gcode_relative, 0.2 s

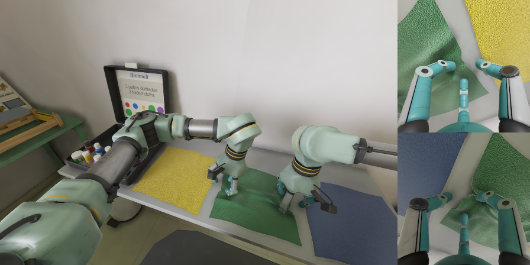R 450 -151 17, 1 -8 -100, -1 100 -8, 52, tips 0 -33 147, 30 17 147, -29 18 147. L 447 53 15, 0 8 -100, -1 100 8, 42, tips 0 34 146, 23 -13 145, -23 -13 145. Base. Head 20 36. Camera 107 29 476, 76 28 -59, 34 -94 0

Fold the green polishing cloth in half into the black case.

T1 G91 G1 X0.0 Y0.0 Z1.3 A0.0 B0.0 C0.0 S62.6
T1 M100 (middle) 0.2 -1.4 -0.6
T2 G91 G1 X-0.2 Y0.3 Z0.6 A0.0 B0.0 C0.0 S56.7
T2 M100 (index) 2.9 -1.9 0.5
T2 M100 (middle) -2.9 -2.3 0.5
